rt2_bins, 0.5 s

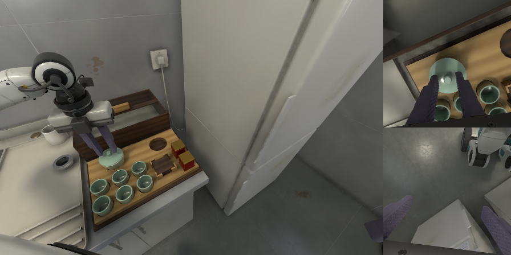R 270 -320 1000, 0 0 -100, 0 100 0, 128. L 371 355 894, 1 0 -100, 50 -87 0, 32. Base. Camera 150 19 1275, 70 17 -69, 23 -97 0

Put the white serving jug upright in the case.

0 128 128 128 128 128 128 0 140 200 145 129 128 87 112 128 128 128
